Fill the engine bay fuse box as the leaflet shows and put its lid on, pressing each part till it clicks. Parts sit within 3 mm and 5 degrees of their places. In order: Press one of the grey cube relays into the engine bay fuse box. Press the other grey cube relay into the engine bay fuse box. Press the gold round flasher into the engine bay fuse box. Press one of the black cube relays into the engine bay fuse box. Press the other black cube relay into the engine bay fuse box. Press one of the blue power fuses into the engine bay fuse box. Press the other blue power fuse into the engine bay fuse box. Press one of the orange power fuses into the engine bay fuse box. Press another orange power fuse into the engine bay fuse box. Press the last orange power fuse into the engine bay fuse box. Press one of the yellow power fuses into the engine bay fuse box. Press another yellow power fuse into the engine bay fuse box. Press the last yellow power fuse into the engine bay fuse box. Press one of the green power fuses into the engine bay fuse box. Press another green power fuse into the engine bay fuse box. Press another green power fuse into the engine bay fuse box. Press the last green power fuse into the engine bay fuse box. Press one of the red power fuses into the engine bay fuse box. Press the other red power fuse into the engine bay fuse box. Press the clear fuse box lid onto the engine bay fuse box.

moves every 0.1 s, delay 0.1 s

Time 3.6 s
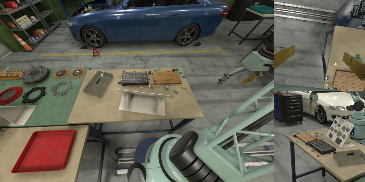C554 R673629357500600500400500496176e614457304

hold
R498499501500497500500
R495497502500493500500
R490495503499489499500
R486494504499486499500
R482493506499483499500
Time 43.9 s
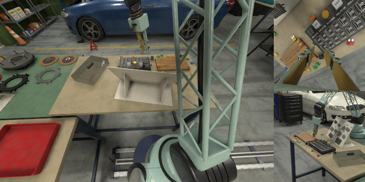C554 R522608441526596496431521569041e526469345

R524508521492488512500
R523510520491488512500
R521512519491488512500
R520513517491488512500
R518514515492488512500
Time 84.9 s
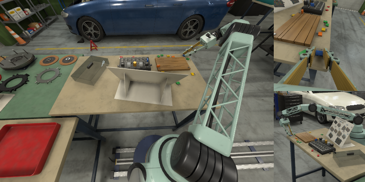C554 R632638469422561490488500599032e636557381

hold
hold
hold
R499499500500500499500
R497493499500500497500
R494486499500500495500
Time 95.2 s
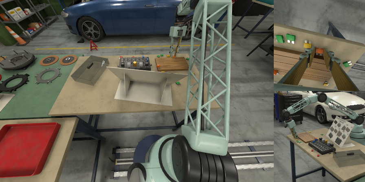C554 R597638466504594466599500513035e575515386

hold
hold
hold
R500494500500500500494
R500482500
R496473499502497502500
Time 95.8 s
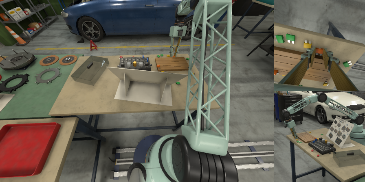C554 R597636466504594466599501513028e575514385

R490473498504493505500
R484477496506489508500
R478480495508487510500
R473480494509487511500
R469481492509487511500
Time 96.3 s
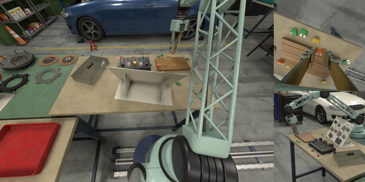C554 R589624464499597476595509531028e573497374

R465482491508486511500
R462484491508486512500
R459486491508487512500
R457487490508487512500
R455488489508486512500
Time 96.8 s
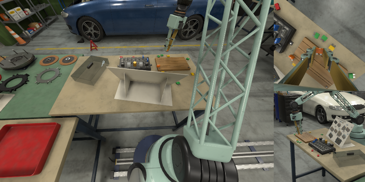C554 R570615460485598489581519556028e567482361

R454489489508486512500
R453490489508487512500
R452492488508486512500
R452494488508486512500
R453496488508486513500
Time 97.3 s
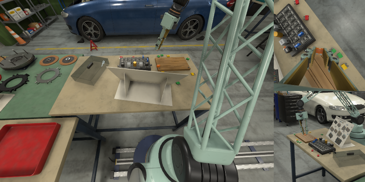C554 R545610454469595498559521578028e561472352

R453498489508486513500
R455499489508486512500
R456501489508486512500
R458503490508486512500
R461506491508486513500
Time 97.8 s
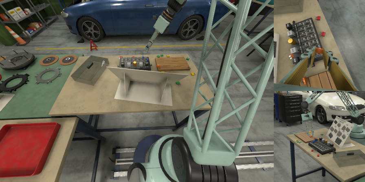C554 R521610448452588502534517593028e557469349

R464507491508486513500
R468510492508486512500
R471512493507486512500
R476513495507487511500
R482512496506489510500
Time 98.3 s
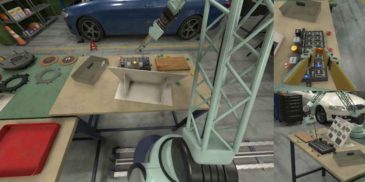C554 R504614443436577499506506600028e555474354

R489513497505492508500
R495515499
R499512500501498502500
R500506500
R500501500500500500500
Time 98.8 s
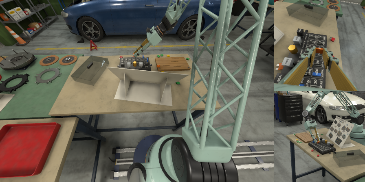C554 R500621443429571497495500600028e556479360

hold
hold
R500503500
R500507500
R500508500
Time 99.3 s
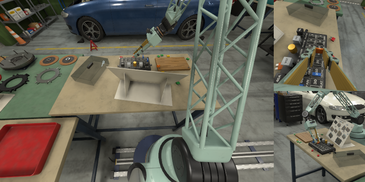C554 R500622443429571497496500600028e556480361

R501506500
R503504500
R504502500
R506500500
R507500500
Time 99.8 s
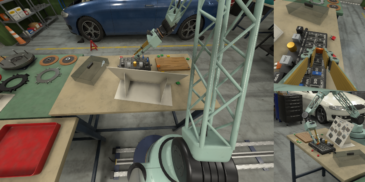C554 R501624443429570497496500600029e557481362

R509500500
R508500500500500499490
R506501500
R503502500
R502504500
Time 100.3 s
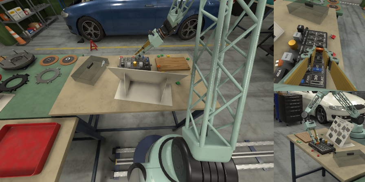C554 R503624443429570497496500600028e559481362

R501507500
R500511500500500498500
R499513500
R499511500
R499509500
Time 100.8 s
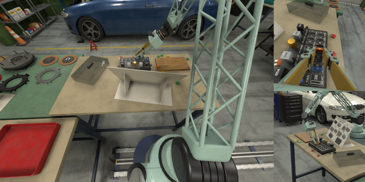C554 R503626443428569497496500600028e559483363

hold
hold
R499503500
R499499500
R499498500
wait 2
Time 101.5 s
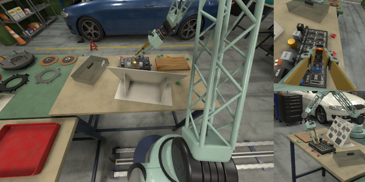C554 R503625443430572497496500600028e558481362

R500498500500500501510
R500498500500500501507
hold
hold
R500499500
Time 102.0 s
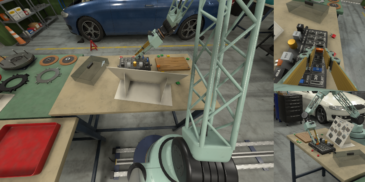C554 R503625443430571497496500600035e558481362

R500491499500499500500
R501482499501497499500
R505481498503492498500
R508487496504486496507
R511491495505483495500
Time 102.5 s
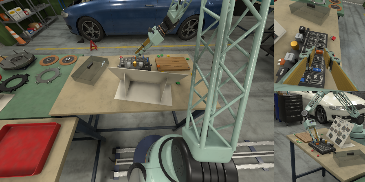C554 R504618442431573494488497599035e558478359

R513492493505482495500
R516494492505482495500
R518495491505482495500
R519496490505482495500
R521497490505482495500
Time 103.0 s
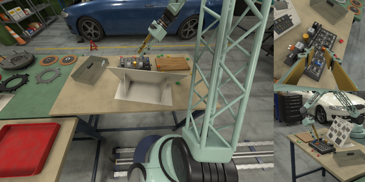C554 R512615438442579482457489590042e557477358

R522499489504481494500
R523500489504481494500
R524502489505482494500
R525503488505482494500
R525504488505481494500
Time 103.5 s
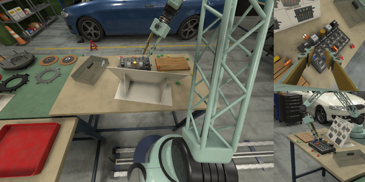C554 R524614432457586473430486570042e557475356

R524505489505481494500
R523505488505482494500
R523505488505482493500
R523507489505482493500
R521509490506482493500
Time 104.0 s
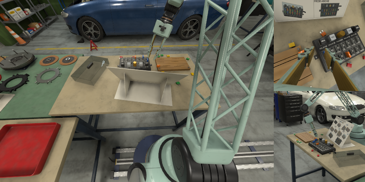C554 R537617426474592471410488542042e555472352

R520510491506482493500
R518509491506481493500
R517510492505481494500
R515511492505482494500
R512511494505484494500
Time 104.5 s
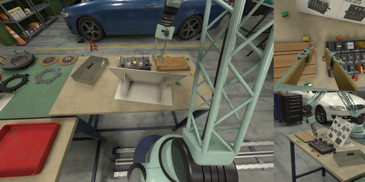C554 R547622421491596475401493509042e553468348

R508509496505487494500
R505507498504490496500
R503505499503493497500
R502503499
R500501499500499499500
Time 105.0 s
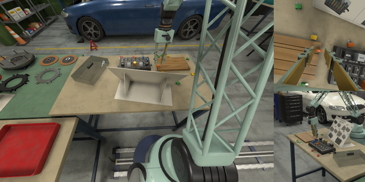C554 R550626420502598481401500489042e550466345

hold
hold
R500506500
R500512500
R500513500
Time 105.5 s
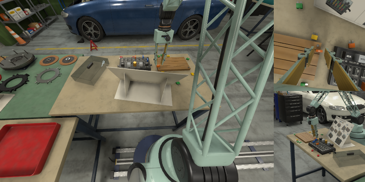C554 R550627420502598481401500489042e550468347

R500510500
R500507500
R500505500
hold
hold
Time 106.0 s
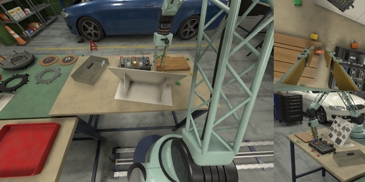C554 R550632419502598481401500489042e550469348

R500500500500500500477
hold
hold
hold
R500498500
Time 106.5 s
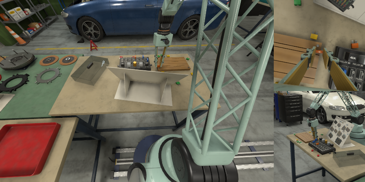C554 R550632419502598481401500489028e550469349

R500487500
R499476501500499500500
R495471502500494500500
R489475503500487500500
R482478505499483499500
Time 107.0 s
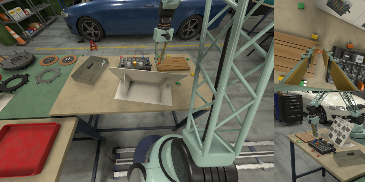C554 R548621420503598482402500480028e548465343

R476479507500481499500
R471482509499481500500
R468483510499481500500
R465486510500481500500
R463487511500481500500
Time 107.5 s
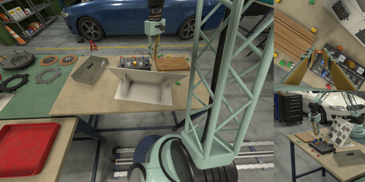C554 R533611425511598484415501447028e538464340

R460489512500481501500
R459492512500481501500
R459494512500481501500
R458495513501481501500
R458498513500481501500
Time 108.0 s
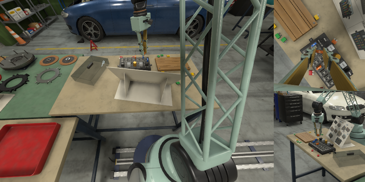C554 R511606432516598488439500421028e526467342

R459500512500481501500
R461503512501481501500
R462504511501481501500
R465508511501481501500
R467511510501481501500
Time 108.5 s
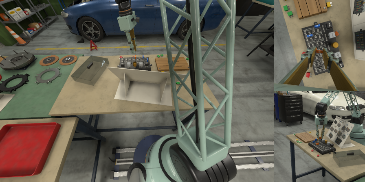C554 R491608438519598494470500405028e513472345

R471512509501482501500
R475514507501482501500
R482516506501483501500
R487514504501486502500
R493514502501492502500
